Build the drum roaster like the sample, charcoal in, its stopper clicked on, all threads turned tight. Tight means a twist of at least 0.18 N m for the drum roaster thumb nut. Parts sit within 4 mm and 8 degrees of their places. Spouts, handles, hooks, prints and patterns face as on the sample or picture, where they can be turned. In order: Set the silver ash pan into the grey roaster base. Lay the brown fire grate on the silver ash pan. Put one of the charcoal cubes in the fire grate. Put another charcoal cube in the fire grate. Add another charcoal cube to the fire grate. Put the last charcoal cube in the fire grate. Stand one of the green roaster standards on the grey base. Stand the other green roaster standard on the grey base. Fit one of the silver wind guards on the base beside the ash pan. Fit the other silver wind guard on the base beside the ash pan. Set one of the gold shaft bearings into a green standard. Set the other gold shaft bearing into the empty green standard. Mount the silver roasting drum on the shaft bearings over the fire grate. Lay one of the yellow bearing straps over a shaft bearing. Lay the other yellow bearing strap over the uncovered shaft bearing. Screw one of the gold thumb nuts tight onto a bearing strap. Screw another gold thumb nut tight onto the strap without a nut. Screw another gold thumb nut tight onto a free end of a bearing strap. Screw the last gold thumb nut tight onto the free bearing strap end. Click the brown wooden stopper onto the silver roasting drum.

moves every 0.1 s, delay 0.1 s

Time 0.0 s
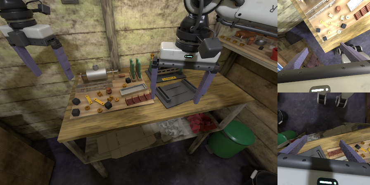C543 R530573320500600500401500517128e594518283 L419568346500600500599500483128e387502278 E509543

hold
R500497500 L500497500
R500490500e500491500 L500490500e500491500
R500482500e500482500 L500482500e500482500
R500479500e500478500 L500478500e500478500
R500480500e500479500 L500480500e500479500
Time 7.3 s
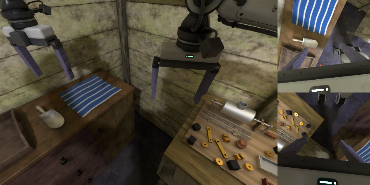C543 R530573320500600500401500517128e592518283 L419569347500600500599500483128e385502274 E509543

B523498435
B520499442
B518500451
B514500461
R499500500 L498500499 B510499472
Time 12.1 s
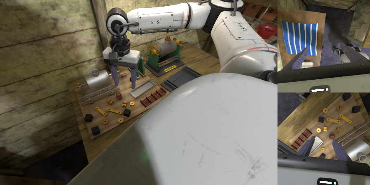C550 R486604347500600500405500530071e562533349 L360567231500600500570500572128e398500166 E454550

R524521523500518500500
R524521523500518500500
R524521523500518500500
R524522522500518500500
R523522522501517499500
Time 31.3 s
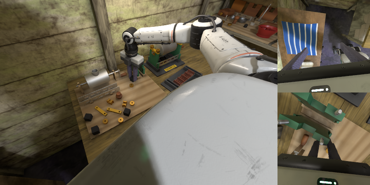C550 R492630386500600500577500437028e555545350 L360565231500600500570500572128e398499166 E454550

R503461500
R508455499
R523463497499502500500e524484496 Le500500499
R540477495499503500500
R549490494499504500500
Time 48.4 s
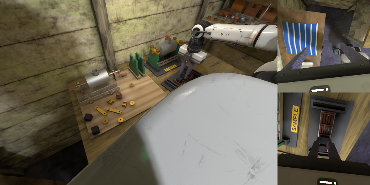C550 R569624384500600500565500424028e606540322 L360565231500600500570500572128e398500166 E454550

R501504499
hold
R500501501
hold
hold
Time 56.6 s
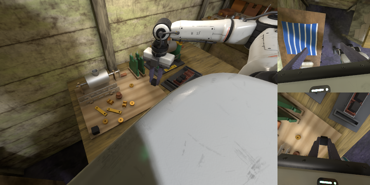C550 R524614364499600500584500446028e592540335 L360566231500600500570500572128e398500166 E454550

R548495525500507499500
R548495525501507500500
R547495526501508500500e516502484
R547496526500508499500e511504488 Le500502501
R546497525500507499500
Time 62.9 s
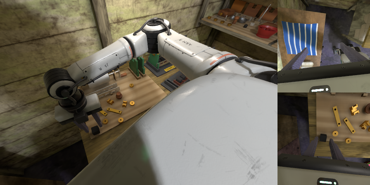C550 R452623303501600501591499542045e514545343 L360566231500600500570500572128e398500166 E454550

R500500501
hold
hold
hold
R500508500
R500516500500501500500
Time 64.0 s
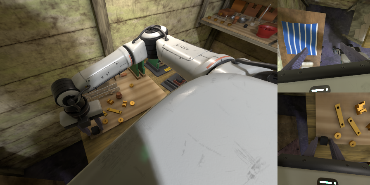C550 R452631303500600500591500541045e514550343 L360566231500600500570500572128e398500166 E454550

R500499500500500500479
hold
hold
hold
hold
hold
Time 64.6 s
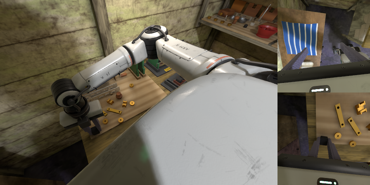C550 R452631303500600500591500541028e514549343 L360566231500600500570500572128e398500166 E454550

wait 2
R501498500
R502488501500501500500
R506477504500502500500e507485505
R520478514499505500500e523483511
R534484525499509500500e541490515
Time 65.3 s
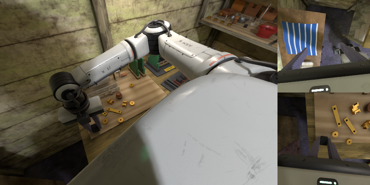C550 R454624304499600501592500539028e515546344 L360566231500600500570500572128e398500166 E454550

R541491530500512500500e551495515
R542495530500512499500e551495511
R543496530500512499500e553494507
R542495531500512499500
R542495531500512499500
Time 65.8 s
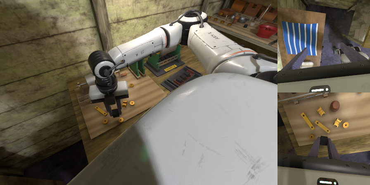C550 R477620320499600500598501518028e542542350 L360565231500600500570500572128e398500166 E454550

R543496530500512499500
R543496530500512499500
R542496531500512499500
R542496531500511499500
R543496530500511499500
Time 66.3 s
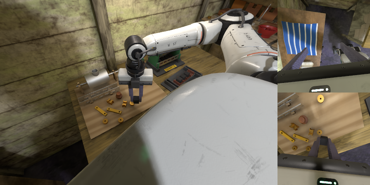C550 R500618337500600500600500495028e572541346 L360565231500600500570500572128e398500166 E454550

R543495530501512500500
R542495531501512500500
R542496531500512499500
R542496531500512499500
R542495531500512500500
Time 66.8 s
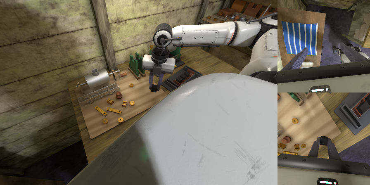C550 R523615354500600500596500473028e594540334 L360565231500600500570500572128e398500166 E454550

R543495531501512500500
R543496530501512499500
R542496530500512499500e513502486
R542496531500512499500e510503489 Le501498501
R542495531500512500500e507502491
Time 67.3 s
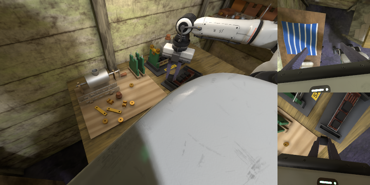C550 R547612371500600499588500452028e605539324 L360565231500600500570500572128e398500166 E454550

R542495531501512500500e505500494
R542496531501512499500e502501497
R542497531501512499500
R542501531500511499500
R540508529500511499500
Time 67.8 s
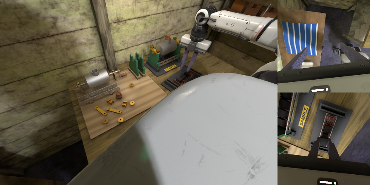C550 R571611387499600500574500433028e607540321 L360565231500600500570500572128e398499166 E454550

R535516527501510499500
R524521518501507499500
R512521509
R503513504501501500500
hold
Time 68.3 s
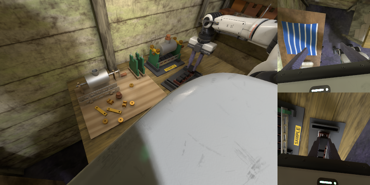C550 R584620397500600499565499424028e603540326 L360565231500600500570500572128e398499166 E454550

hold
hold
R500500500
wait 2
R500505500
R500511500
R500513500
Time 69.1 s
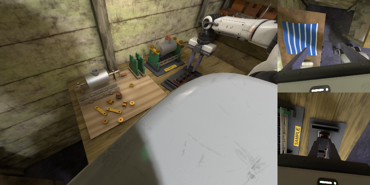C550 R584621397500600500565500424028e603540326 L360565231500600500570500572128e398499166 E454550

R500512500
R499508500
R499506500
hold
hold
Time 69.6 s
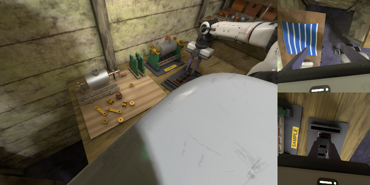C550 R584626397500600500565500424028e602540327 L360565231500600500570500572128e398499166 E454550

hold
R500501500500500500510
hold
hold
hold
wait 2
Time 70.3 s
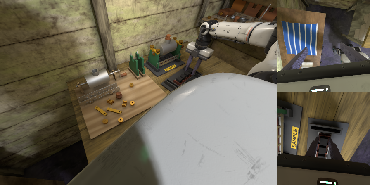C550 R584626397500600500565500424038e602540327 L360565231500600500570500572128e398499166 E454550

R500493500
R500479500
R500464500
R500453500
R492451501500496500500
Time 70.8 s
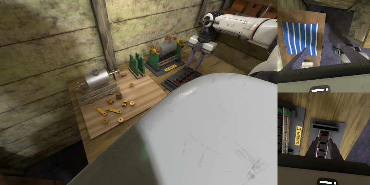C550 R584615397500600500565500424038e603539325 L360565231500600500570500572128e398499166 E454550

R479457503500489500500
R469466504499484499490
R464476505499482499500
R462483505500482500500
R462487505500482500500
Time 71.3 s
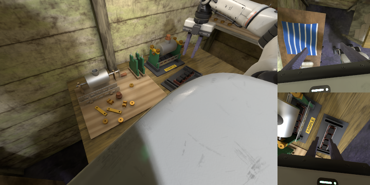C550 R570596399500600500581500442038e599538329 L360565231500600500570500572128e398499166 E454550

R462489505500481500500
R462491505500481500500e479496515
R463492505500482501500e479494513
R463492505500482501500e477494514
R463492505500482500500e476493513
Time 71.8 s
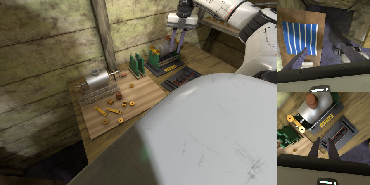C550 R549591402500600500596500474028e589537338 L360566231500600500570500572128e398500166 E454550

R463493505500481500500e475494513
R463493505500481500500
R462494505500482500500
R462495505500482501500
R463496505500482501500
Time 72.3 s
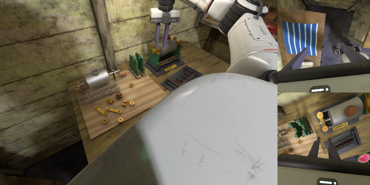C550 R529586405500600500600500509028e574533345 L360565231500600500570500572128e398499166 E454550

R463499505501482500500
R462502505501481500500
R463510506500482500500
R465520505500483500500
R473526504501487500500
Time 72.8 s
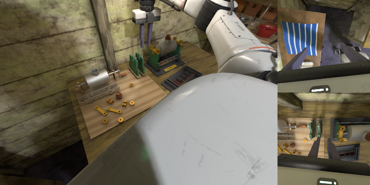C550 R508589408500600499591500543028e556532350 L360565231500600500570500572128e398499166 E454550

R486527502501493500500
R496520501500497501500
R499509501
hold
hold
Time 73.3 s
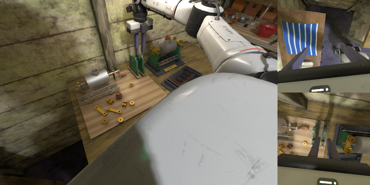C550 R503598409500600500586500552028e550536350 L360565231500600500570500572128e398499166 E454550

hold
R500500500
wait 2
R500509500
R500519500
R501524500
R500525500
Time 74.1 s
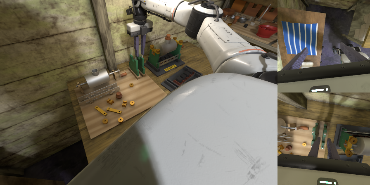C550 R503602409500600500586500552028e550538350 L360565231500600500570500572128e398499166 E454550

R500523500
R500519500
R500511500
R500504500
hold
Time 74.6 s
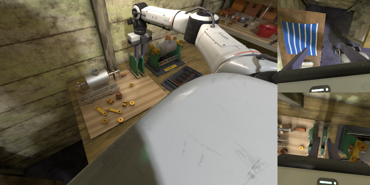C550 R503613409500600500586500552028e550542350 L360565231500600500570500572128e398499166 E454550

R500500500501500500472
hold
hold
hold
hold
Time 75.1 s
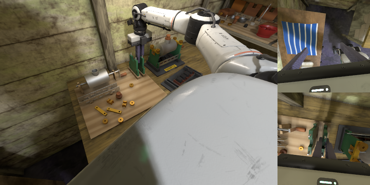C550 R503613409500600501586500552011e551542350 L360565231500600500570500572128e398499166 E454550

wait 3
R500498500
R500490500
R501479499
R505470496
R512466491
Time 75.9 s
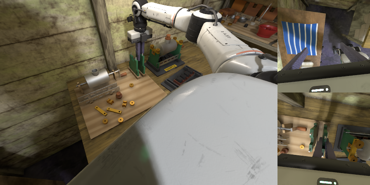C550 R503608408500600501586500552011e551541350 L360565231500600500570500572128e398499166 E454550

R526475480499498500500
R539486471499497500500
R545493467
R545494466499498500500
R547495468499497500500
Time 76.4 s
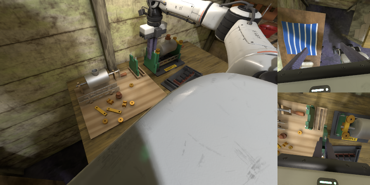C550 R521598395500600501584500554011e573538345 L360565231500600500570500572128e398499166 E454550

R549496472499497500500
R551495480499497500500
R553495488499497500500
R554495497499497500500
R555495506499497499500
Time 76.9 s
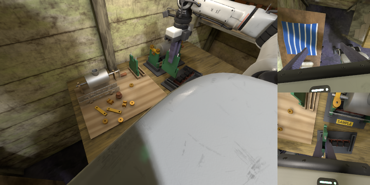C550 R548596384499600500581500559011e598538331 L360565231500600500570500572128e398499166 E454550

R553494515500497499500
R550495522500497500500
R548496526500498500500
R548500528501498499500
R546507528501497499500
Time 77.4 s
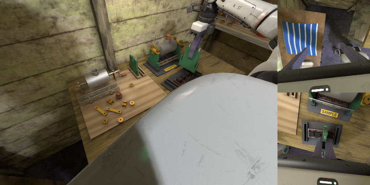C550 R577594394499600499578501563011e604538325 L360565231500600500570500572128e398499166 E454550

R541514525
R528520518501499499500
R514521509
R504513503
hold
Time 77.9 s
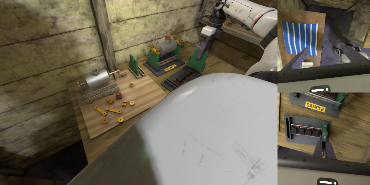C550 R592604404500600500576500565011e600538329 L360565231500600500570500572128e398499166 E454550

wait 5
R499498500
hold
hold
hold
R500500500
R500502500
R500504499
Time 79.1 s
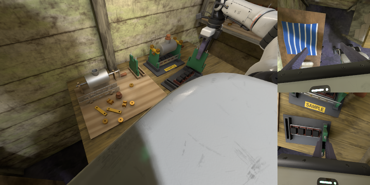C550 R592604404500600500576500565011e600538329 L360565231500600500570500572128e398499166 E454550

R499504499
R500504500
R500504500
R500504500
R500503500
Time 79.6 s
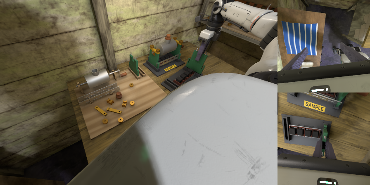C550 R592607404500600500576500565011e600539329 L360565231500600500570500572128e398499166 E454550

R499503500
R499504500
R500504500
R500504500
R500504500
